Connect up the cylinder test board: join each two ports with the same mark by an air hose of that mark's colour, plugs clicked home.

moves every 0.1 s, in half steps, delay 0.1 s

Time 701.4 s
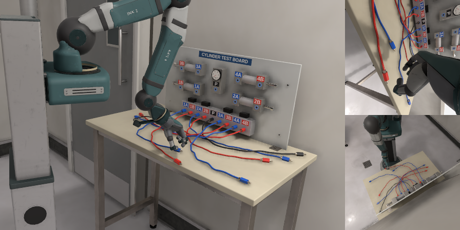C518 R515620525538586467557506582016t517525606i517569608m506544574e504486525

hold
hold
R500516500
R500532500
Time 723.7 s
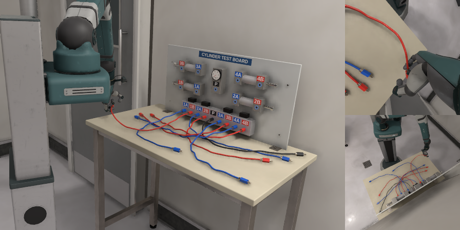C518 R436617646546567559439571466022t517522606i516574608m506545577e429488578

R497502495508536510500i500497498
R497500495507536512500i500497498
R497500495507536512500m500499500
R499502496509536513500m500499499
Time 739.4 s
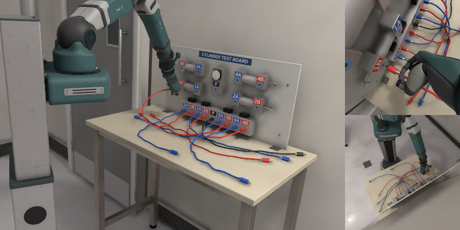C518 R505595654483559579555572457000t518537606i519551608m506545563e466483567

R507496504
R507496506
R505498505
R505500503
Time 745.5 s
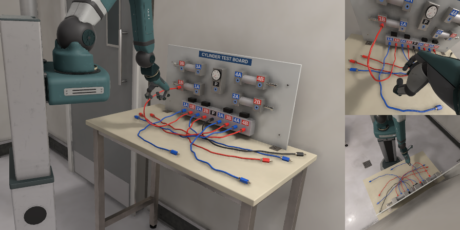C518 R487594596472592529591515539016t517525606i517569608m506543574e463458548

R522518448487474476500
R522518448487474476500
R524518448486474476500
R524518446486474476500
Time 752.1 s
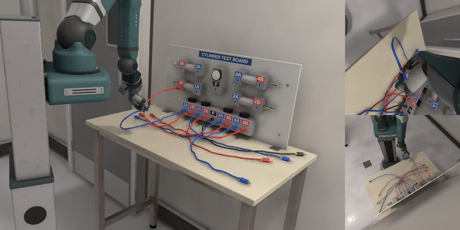C518 R479602582565576501451541577003t518533606i518558607m506545563e457460554

R558482579480482497500t502512493i503488493
R571486576482486497500t502515492i503486492
R578490574484488498500t502517490i502484490
R578490574484488500500t503519488i498483488
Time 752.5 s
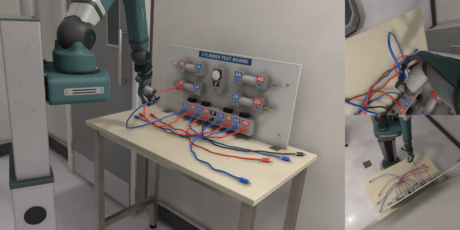C518 R490597599567574500442553562002t518534606i524557607m506545563e458460554

R579490572484486500500t504521486i503480486
R579490572485486500500t503522486
R581492570485486500500
R581492572487486501500
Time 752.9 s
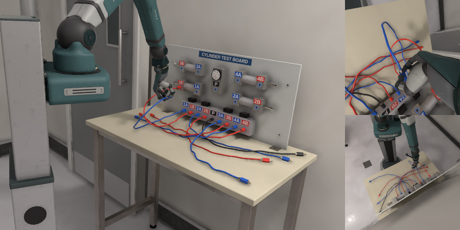C518 R506595614568574497437560550002t519534606i519558607m506545563e464468558

R579492572489488501500
R571494568492490500500
R565494562494494500500
R551496550
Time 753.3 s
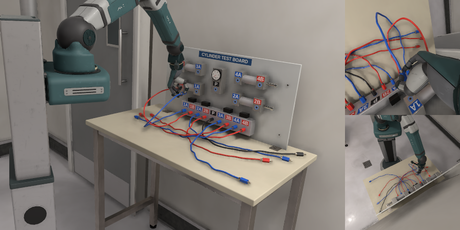C518 R522594629567574497432563538002t519534606i518558607m506545563e471482564

R538498537
R522498520
Rt502520488i504481487
Rt502516491i504484490m500501499
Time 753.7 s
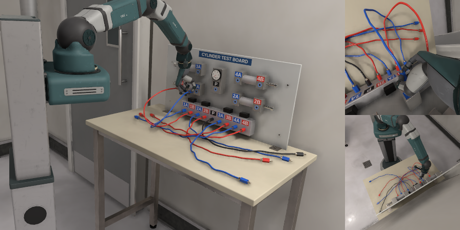C518 R530594637567574496432563537002t519534606i518558607m506545563e474492567

Rt501512493i502487492m500501498
Rt501508496i502490495
hold
R500500502i498490494m500500501
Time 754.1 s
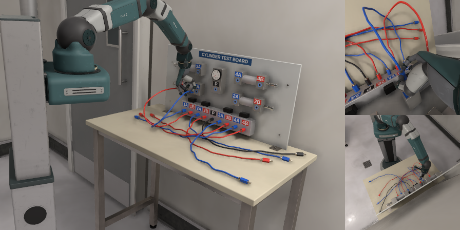C518 R530593637567574496432563537002t518534606i523558607m506546561e474492567

R501500502
hold
hold
hold
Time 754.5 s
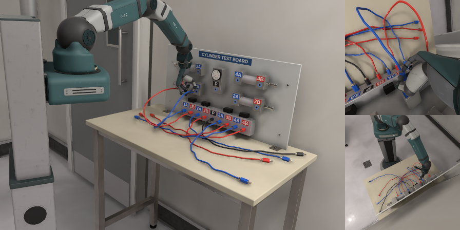C518 R531593638567574496432563537003t519534606i520558607m506546562e474493567

hold
hold
R502500500
R504502499500502500500
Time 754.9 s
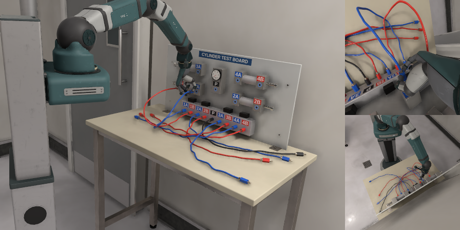C518 R531594638567574496432563537003t519534606i520558607m506546562e474493567

R506502500500504502500
R506502500500504502500
hold
Rt501510495i500491495m500499500
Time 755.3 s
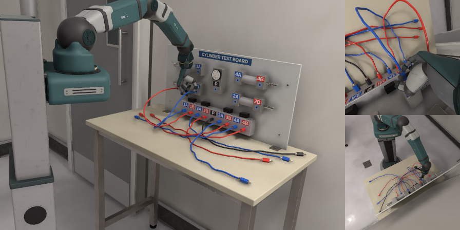C518 R532594638566575495432563538003t519534606i520558607m506546562e475494567

hold
R500500500
hold
hold
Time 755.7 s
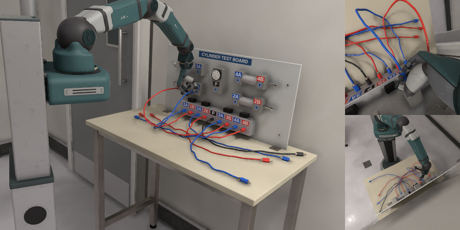C518 R532594638566575495432563538003t519534606i519558607m506545562e475494567

hold
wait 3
R501502502498502501500
R505504505
R506506508
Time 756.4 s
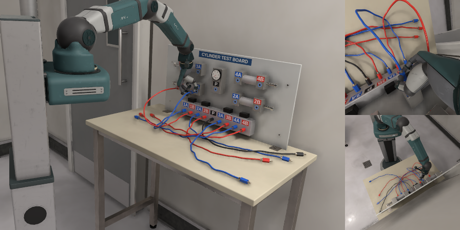C518 R532594638566575494432563538003t519534606i518558607m506545562e475495568

R506508508
R504504507
R505502505
R507502506t501511494i502490494
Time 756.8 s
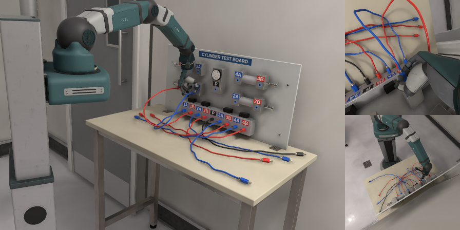C518 R533595639566575494432563538003t519533606i518558607m506545562e476499568

R508500508t501514492i503488493
R508498508t501516491i503486492
R508498508t501518490i503484490
Rt500520488i502481488
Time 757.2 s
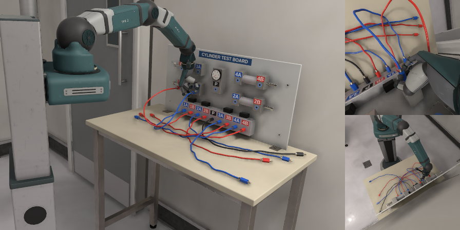C518 R534595640566575493432563538002t521534606i520558607m506545562e476501569

R507500506500500500500t500521486i504480486
Rt500521487
hold
hold
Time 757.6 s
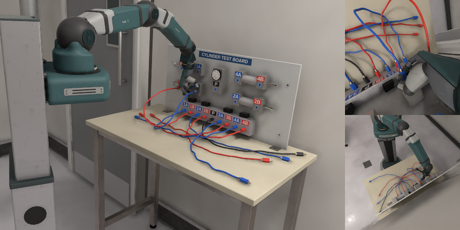C518 R534595641566575493432563538001t521535605i519558607m506545562e476502569

Rt500516492i504484490
R502498500t500506497i501494497
R500500500500502500500t500499500i500501500
R498500500502504500500t500496501i500503500
R489500493504506499500t500497500
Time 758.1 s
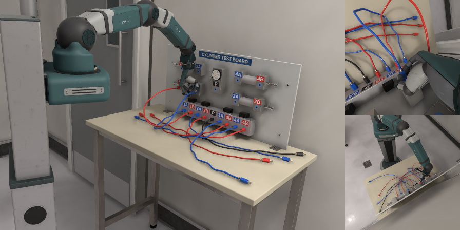C518 R534595640566575493432563539003t521534606i518560607m506545562e476501569

R479502486507508498500
R473502483509510498500t500499499
R475500483507510498500
R486500490i499501500m500499502
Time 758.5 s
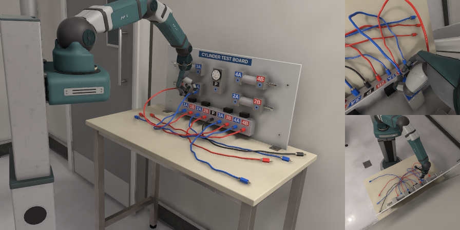C518 R530596638566575493436561546007t521531605i518561607m506545562e474494568

R495500497t498500501i499502501m500499507
R500500500500500500500t497500501m500498507
Rm500499507
R500500500m500500506
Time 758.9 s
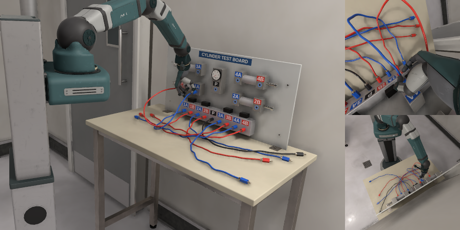C518 R529596637566575493436561547007t519531606i518563608m506543569e474491567

hold
hold
hold
Rt499502500i500497500m500500501
Rt499505500i500495500
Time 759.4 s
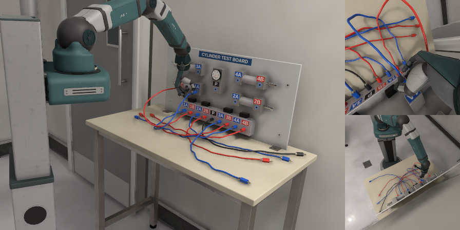C518 R529596637566575493436561547007t518531606i518563608m506543574e474491567

Ri501495500
Ri501495500
Ri501495500
Rt500502500i501495500
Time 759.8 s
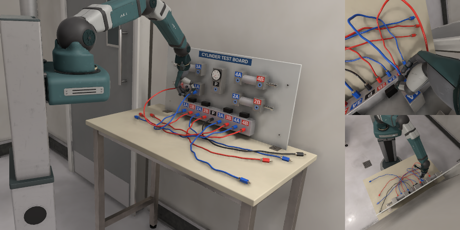C518 R529596637566575493436561547001t518535606i519557608m507543574e474491567

Rt499497500i500495500
Ri500495499
Ri500495499
Rt500499500i501495498
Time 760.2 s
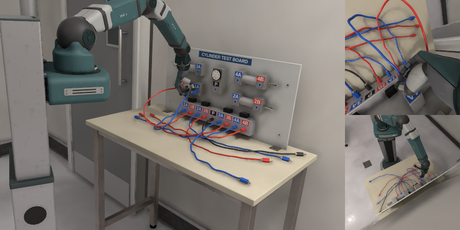C518 R529596637566575493436561547000t518533606i519552608m507543574e474491567

Rt500506498i501495497m500500499
Rt501512494i502491493m500500497
Rt500513494i502490493
R504496501t500513494m500500497
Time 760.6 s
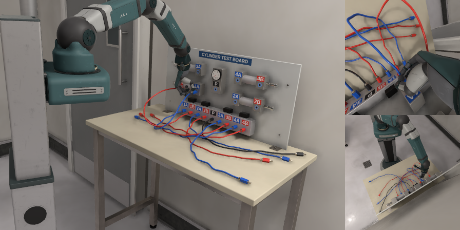C518 R529596637566575493436561547000t518534606i519550608m507543573e474491567

R507494504i502489492m500500497
R511492507t501514493i503487491m500500497
R514496512t501517490i503485488m500500497
R515498514t502519488i504483486m500500497
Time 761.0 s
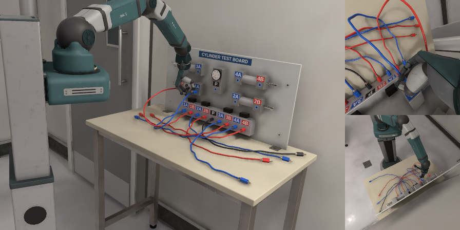C518 R530595637566575493436561547000t518535606i519550608m507543569e474492567

R516498519t502522487i505481485m500500497
R517498521t502524485i505479483m500500497
R521500524t502525483i505478481m500500497
R522500526m500501498
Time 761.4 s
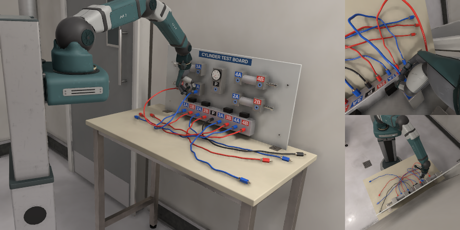C518 R531594638566575493437561547000t519535606i519550608m507543565e474493567

R523500524m500501498
R525500525t502525484m500501499
R523500524i505478482m500501499
R514500516
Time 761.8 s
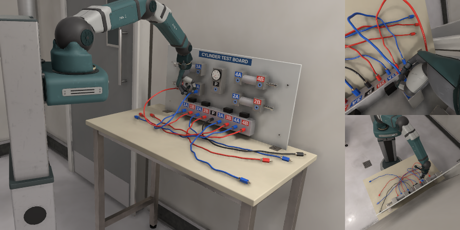C518 R531595638566575492436561547000t519535605i520550607m507544563e475495568

R503500505
R498500500
R499500498t503525483i506478480
R499500498i506477480
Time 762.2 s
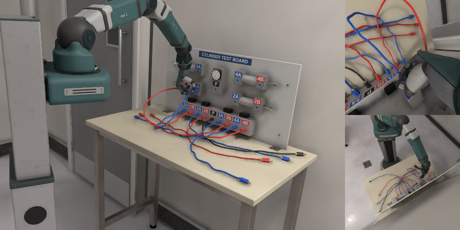C518 R530595638567574493437561548000t518535606i519550608m507545563e474492567

hold
hold
Rt503526482
Rt502521486i504482484m500500501
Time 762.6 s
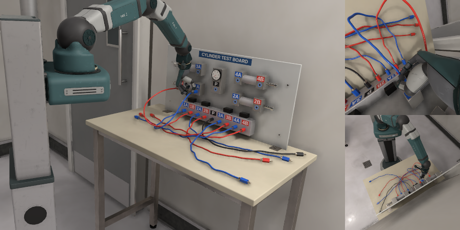C518 R530595638566574493436561547000t518536607i519550608m507545563e474492567

Rt500509495i501498494m500500502
Rt499494499i498514499m500499506
Rt499489501i498518499m499499510
Rt499486502i498518500
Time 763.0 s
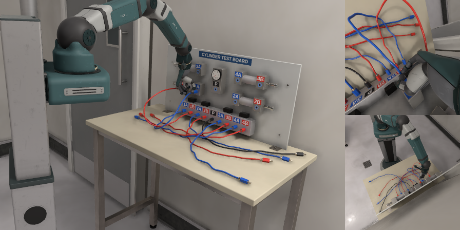C518 R530595638566575493436561547001t517535605i519557607m507544567e474492567

Rt500491501i499509500
Rt500498499i500502500m500500502
Rt500501499i500499501
R488488499500498500500
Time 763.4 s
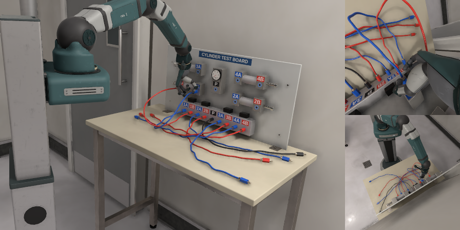C518 R530595638566574493436561547018t517524607i517570607m506544574e474492567

R472470497500496500500
R455458480500496500500i500499500
R444454459
R443466434502502499500
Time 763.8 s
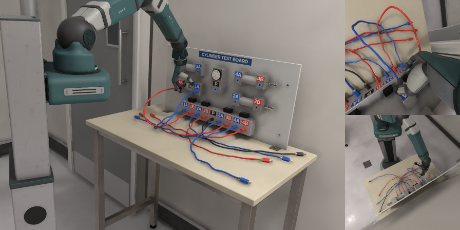C518 R524589635567574495435561546016t517525606i517569608m506544574e471485565

R448482414507506498500
R452500403509510498500
R455510402509514498500
R459516401511516499500
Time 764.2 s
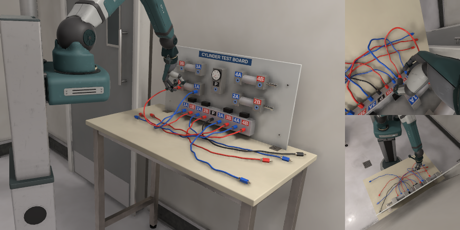C518 R513586617568573496439559552016t517525606i517569608m506544574e465467556

R462518399511518499500
R468518397511520499500
R479520396513522499500
R497522398513526497500
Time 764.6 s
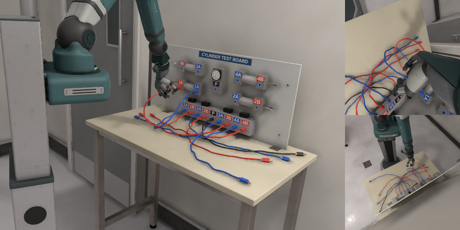C518 R506589596568573493448555565016t517525606i517569608m506544574e462458548

R515522399513530497500
R532520405513534497500
R545518412511534497500
R554518417511534497500
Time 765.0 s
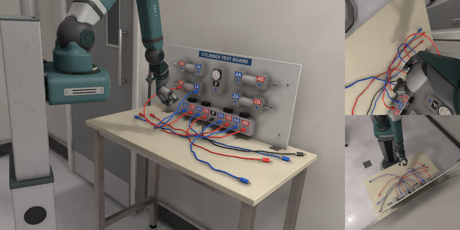C518 R509593576567573485465548580016t517525606i517569608m506544574e467456542

R560518420511536497500
R561518421511536497500
R561518421510534494500
R561518421510534494500
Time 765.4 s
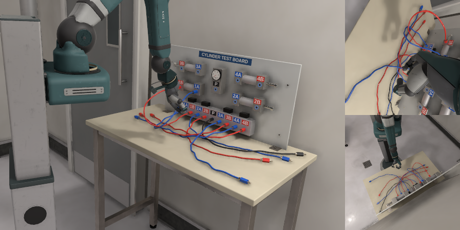C518 R521597559564573474488542590016t517525606i517569608m506544574e476459537

R562518419512536493500
R564516419512536493500
R562518417510534492500
R563518415510534492500
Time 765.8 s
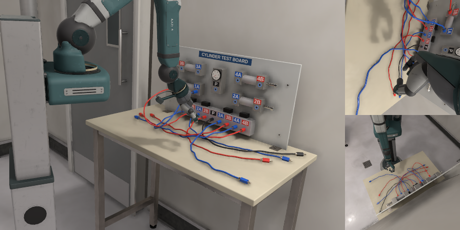C518 R533601543559573465514534593016t517525606i517569608m506544574e486463529

R565518413510536492500
R565518413511534490500
R565518413511534490500
R563520413511532490500
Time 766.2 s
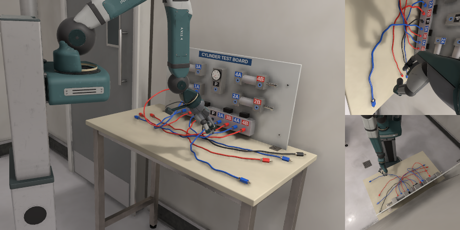C518 R546605525553573456539525589016t517525606i517569608m506544574e496469519

R564520411511532490500
R565520413509530488500
R565520413509528488500
R561526416509526490500
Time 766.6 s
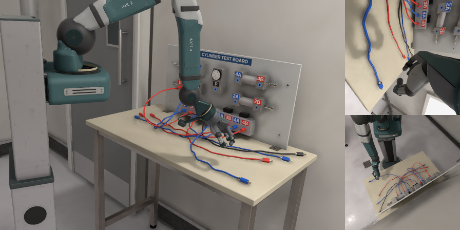C518 R558609510548573451557516580016t517525606i517569608m506544574e503476509

R555532423509524490500
R542540441506518491500
R525546465503510495500
R512536485
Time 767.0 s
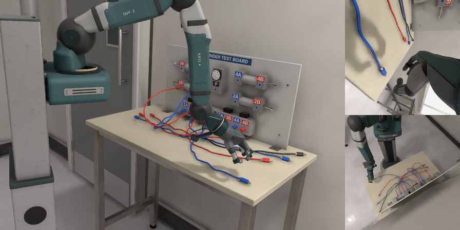C518 R570617493544573447572507569016t517525606i517569608m506544574e509486499

hold
hold
hold
R500516502
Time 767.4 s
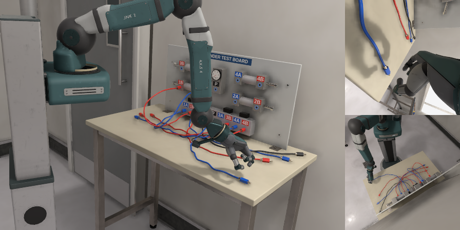C518 R571620492544572447572506569016t517525606i517569608m506544574e510491498

R500532502
R501542502
R500542502
R500538502
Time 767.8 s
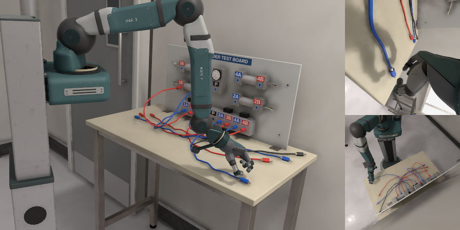C518 R571627492544572447572506569016t517525606i517569608m506544574e512496498

R500532502
R500526502
R500518500
R500508500
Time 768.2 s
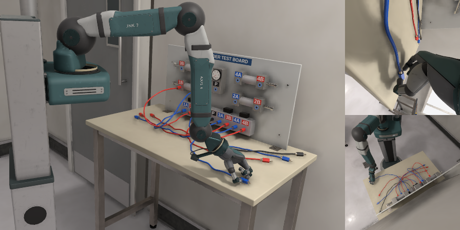C518 R571633493544572447572506569016t517525606i517569608m506544574e514503499

hold
hold
R500502500
Rt501505500i501495500
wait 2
